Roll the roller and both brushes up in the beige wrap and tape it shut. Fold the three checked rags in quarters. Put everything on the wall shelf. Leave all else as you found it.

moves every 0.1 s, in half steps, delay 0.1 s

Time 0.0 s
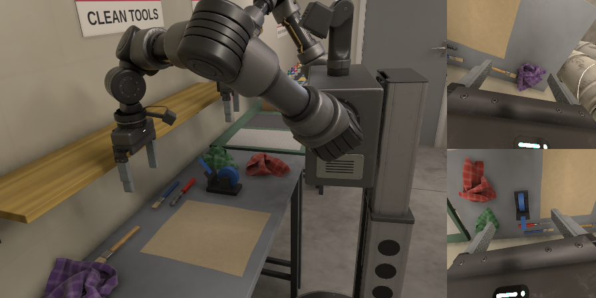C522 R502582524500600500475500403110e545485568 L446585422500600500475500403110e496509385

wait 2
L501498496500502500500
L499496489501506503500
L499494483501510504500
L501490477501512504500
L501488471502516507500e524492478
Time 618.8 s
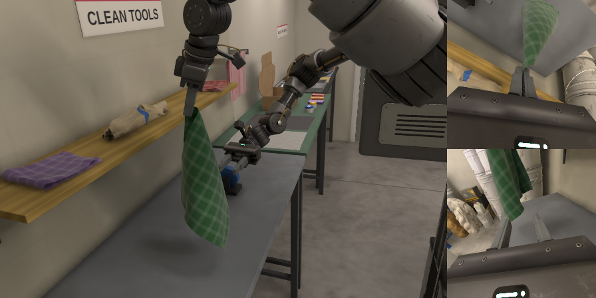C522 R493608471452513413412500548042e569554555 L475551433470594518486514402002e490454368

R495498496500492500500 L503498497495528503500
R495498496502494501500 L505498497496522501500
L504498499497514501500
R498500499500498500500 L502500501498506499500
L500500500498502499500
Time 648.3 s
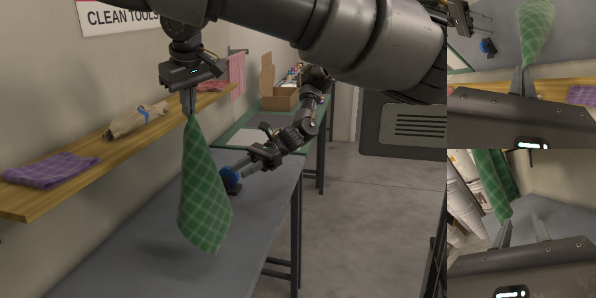C522 R500606464421517442441500581039e576563553 L476551433489594532421511440002e473482351

R467494479500502500497e466500482
R469496479
R469494479500500500500
R469494479
R469494479500500500497
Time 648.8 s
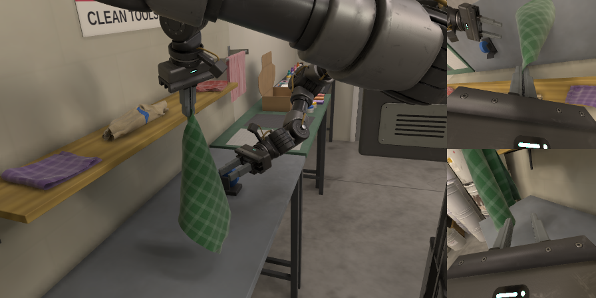C522 R491605458420517442441500581036e568564548 L476551433489594532421511440002e473482351

R470494477
R470494482
R478494484
R486498491
R493498496
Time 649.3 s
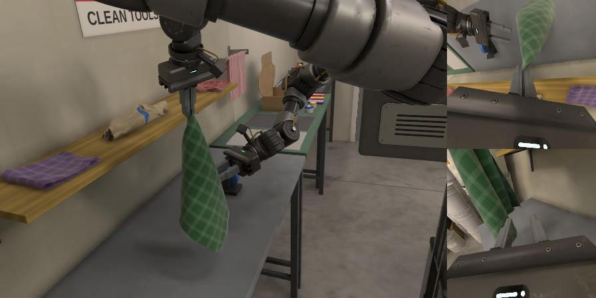C522 R483604453420517442441500581033e562564544 L476551433489594532421512440002e473482351

hold
hold
hold
hold
hold
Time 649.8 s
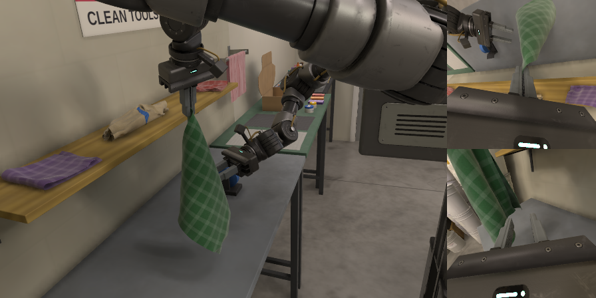C522 R483604453420517442441500581033e562564544 L476551433489594532421511440002e473482351

hold
hold
hold
hold
hold
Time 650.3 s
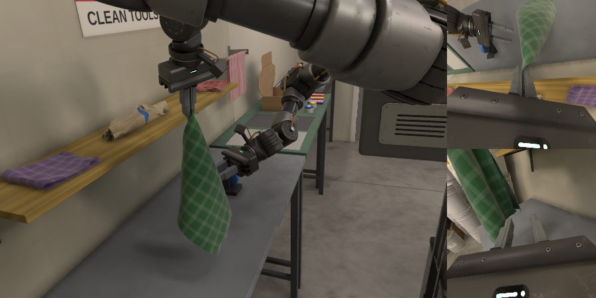C522 R483604453420517442441500581033e562564544 L476551433489594532421511440002e473482351

hold
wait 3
R495500496
R490502492500500500497
R483504486
R476504482
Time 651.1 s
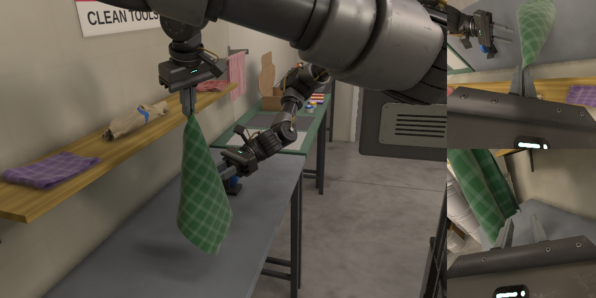C522 R481604452420517442441500581033e560564542 L476551433489594532421511440002e473482351

R473504481
R472506482e473498479
R475504481
R475504481
R475504481
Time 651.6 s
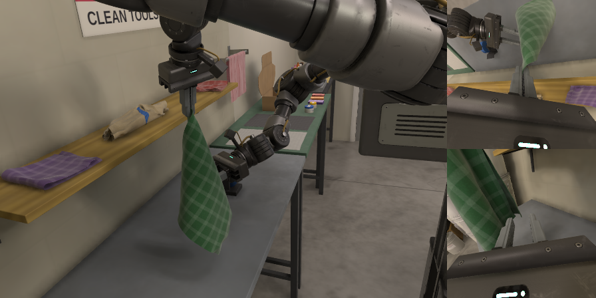C522 R474605446420517442441500581030e554565536 L476551433489594532421511440002e473482351

R475504481
R479504487
R486502491
R495500496
hold
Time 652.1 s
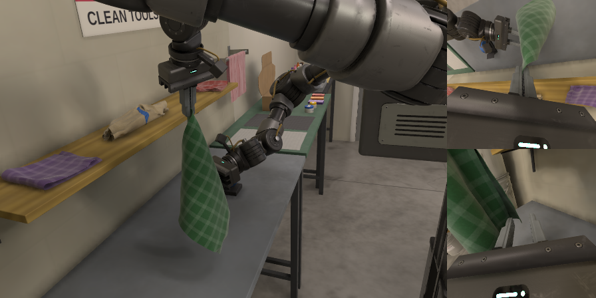C522 R469606443420517442441500581030e551566532 L476551433489594532421512440002e473482351

hold
R500500500500496500500
R499500497500492500500
R495502496500486500500
R493502496500482500500
